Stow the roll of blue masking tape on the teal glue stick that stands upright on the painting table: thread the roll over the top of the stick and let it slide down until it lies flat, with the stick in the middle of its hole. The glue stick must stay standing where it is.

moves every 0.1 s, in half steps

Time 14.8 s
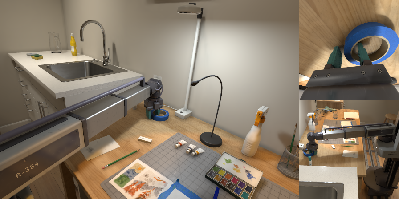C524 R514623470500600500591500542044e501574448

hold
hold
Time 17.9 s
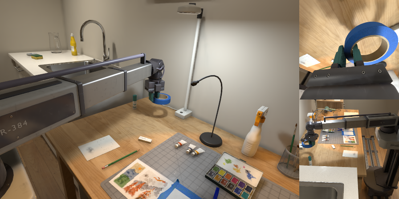C524 R514596470500600500591500542021e501547448

R444500526508484488500
R413498540511476480500
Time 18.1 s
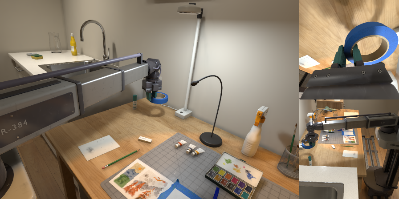C524 R508596472504600502589496546021e495547449

R400496550513470479500
R389494556515468478500
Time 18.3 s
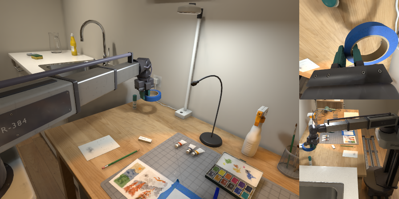C524 R499596477511599507583487555021e483547450

R392492557515470480500
R404492550514476483500
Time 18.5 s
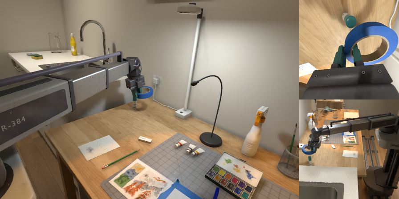C524 R487595482517598514575479562021e471547452

R425494539512482488500
R458496523507488495500
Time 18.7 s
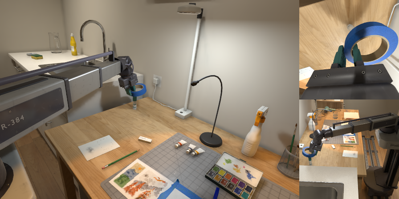C524 R481594486519596518571474565021e463547453

R484498509
hold
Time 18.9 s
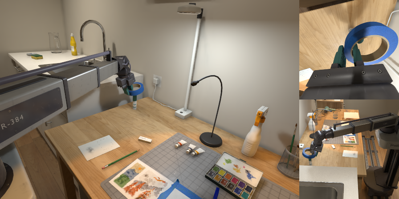C524 R477594488520596520568472568021e461547454

hold
hold
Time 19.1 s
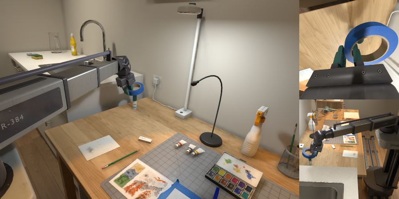C524 R477594488520596520568472567021e461547454

R502508499e499510498
R502522499e499524498
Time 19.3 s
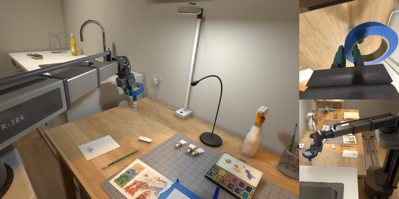C524 R477595488520596520568472567021e461548454

R500540500e500538500
R500554500e500546500
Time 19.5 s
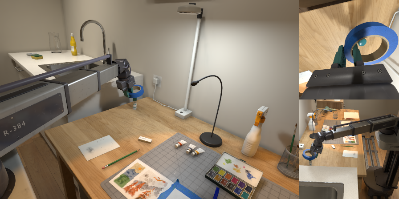C524 R477599488520596520568472567021e461551454

R500562500e502550504
R500562500e501548502
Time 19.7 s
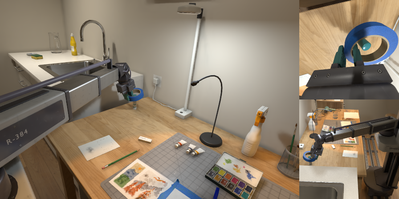C524 R477605488519596519568473568021e461556454

R500560500e500548500
R500558500503500497500e499548498
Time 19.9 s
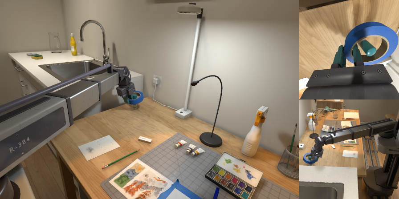C524 R477610488519596519568473568021e461562454

R500558500e499548498
R500558500e499548498
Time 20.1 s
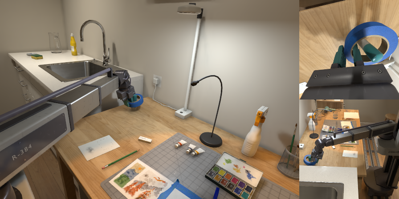C524 R477615488519596520568472568021e461566454

R500554500e499548498
R500544500e497546497
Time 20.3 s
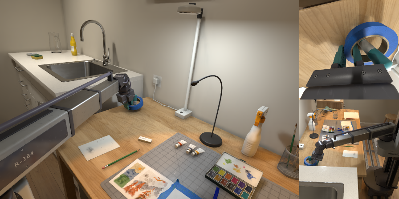C524 R477619488520596520568472567021e461571454

R500526500e497528497
hold
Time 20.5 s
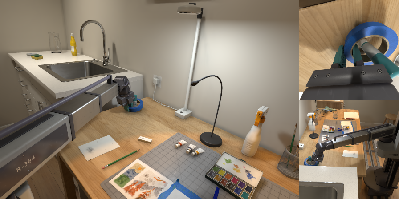C524 R477622488520596520568471567021e461575453

hold
hold
hold
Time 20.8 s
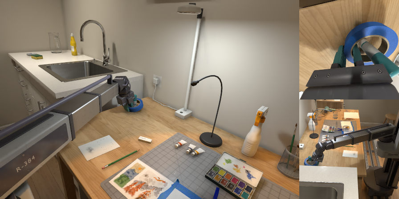C524 R477621488520596520568471567021e461575454

R500500500500500500510
R500502500500500500503
hold
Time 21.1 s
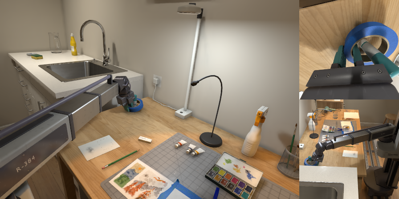C524 R477622488520596520568471567021e461575454

R500500500
R500498500500500500504
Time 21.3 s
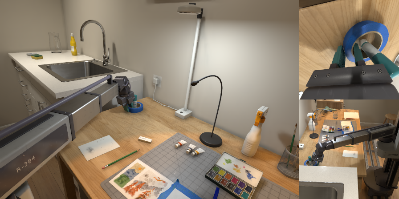C524 R477622488520596520568471567025e461575454

hold
R500500500500500500510
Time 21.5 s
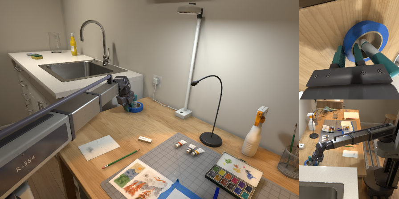C524 R477622488520596520568471567026e461575454

hold
hold
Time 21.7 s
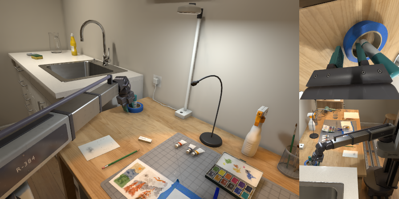C524 R477622488520596520568471567035e461575454

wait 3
R500498500
R500490500e499490498
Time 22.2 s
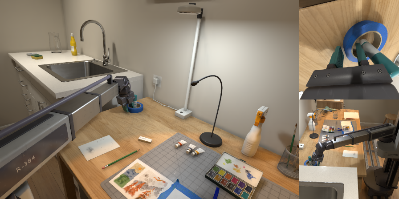C524 R477621488520596520568471567035e461575454

R500478500e499478498
R500462500e499464498
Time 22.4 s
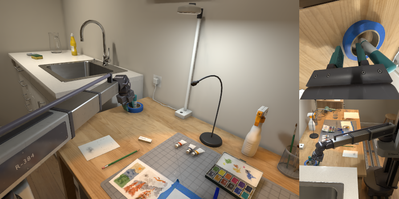C524 R477620488520596520568471567035e461573454

R500450500e499454498
R500438500e496450495
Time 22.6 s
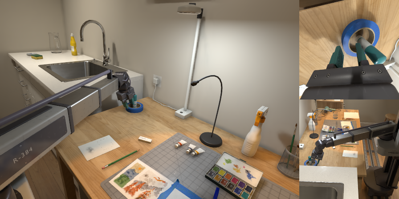C524 R477614488520596521568471567035e461569454

R499436498e496450495
R499440498e498452496
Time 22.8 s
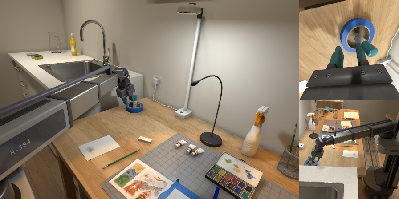C524 R477609487521595521568470567035e460563453

R500440500e499452498
R501440502e500452500
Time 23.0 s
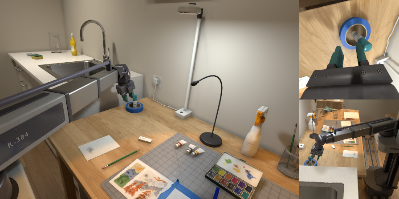C524 R477604487521595521568470567035e460558453

R500440500e500452500
R500442500e499452498
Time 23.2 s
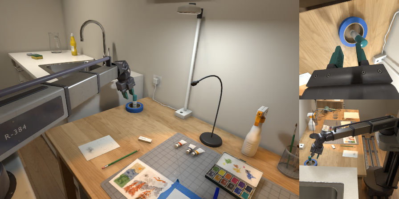C524 R477599487521595521568470567035e461553453

R500440500e499452498
R500440500e500452500
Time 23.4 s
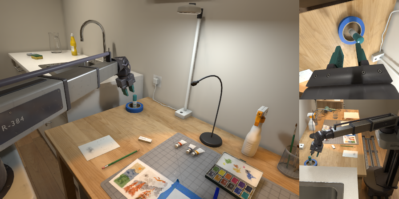C524 R477594488521595521568470567035e461548453

R500446500e500452500
R500456500e503456503
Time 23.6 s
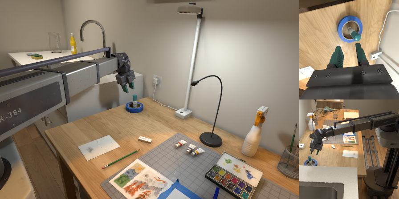C524 R477589488521596521568471567035e461543453

R500472500e503472503
hold
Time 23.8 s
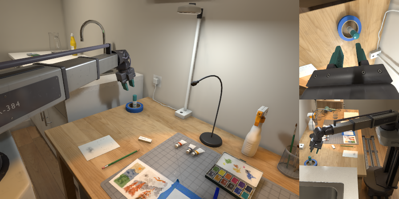C524 R477586487520596520568471567035e461540454

hold
hold
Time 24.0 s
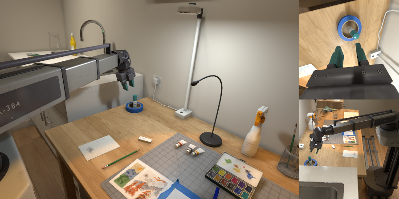C524 R477587487520596520568471567035e461540453

hold
hold
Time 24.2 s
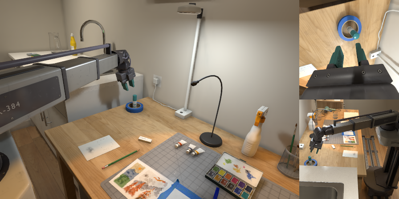C524 R477587487520596520568471567035e461540453

hold
hold
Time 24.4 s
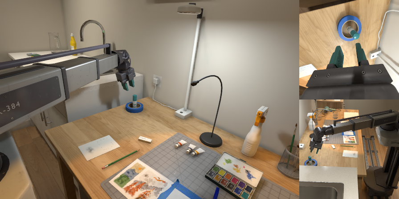C524 R477587487520596520568471567035e461540453

hold
hold
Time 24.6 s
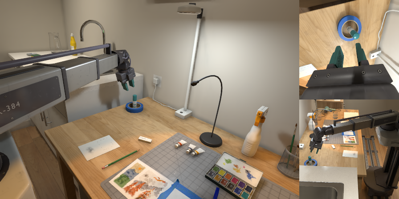C524 R477587487520596520568471567035e461540453

done
